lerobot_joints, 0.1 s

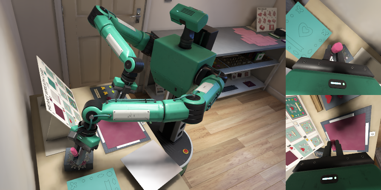R joints 122 16 -108 108 -84 77 -155, 541 -3 996, 35 -7 -93, -84 42 -34, 15. L joints 102 15 -104 55 86 -72 54, 847 138 959, 41 9 -91, 21 -98 0, 17. Torso joints 524. Base. Camera 1056 575 1666, -61 -50 -62, -71 69 14
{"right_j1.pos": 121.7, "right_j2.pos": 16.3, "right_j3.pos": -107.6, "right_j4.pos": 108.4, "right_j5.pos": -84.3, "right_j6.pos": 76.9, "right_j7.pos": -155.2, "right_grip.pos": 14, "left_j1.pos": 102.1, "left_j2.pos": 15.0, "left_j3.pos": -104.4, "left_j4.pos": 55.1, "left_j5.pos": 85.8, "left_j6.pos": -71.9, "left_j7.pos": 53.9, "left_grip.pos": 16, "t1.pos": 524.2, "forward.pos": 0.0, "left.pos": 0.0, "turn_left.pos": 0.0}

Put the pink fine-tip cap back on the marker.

{"right_j1.pos": 121.7, "right_j2.pos": 16.4, "right_j3.pos": -107.6, "right_j4.pos": 108.4, "right_j5.pos": -84.3, "right_j6.pos": 76.9, "right_j7.pos": -155.2, "right_grip.pos": 0, "left_j1.pos": 102.6, "left_j2.pos": 15.0, "left_j3.pos": -104.1, "left_j4.pos": 55.3, "left_j5.pos": 85.8, "left_j6.pos": -72.5, "left_j7.pos": 53.8, "left_grip.pos": 0, "t1.pos": 524.3, "forward.pos": 0.0, "left.pos": 0.0, "turn_left.pos": 0.0}
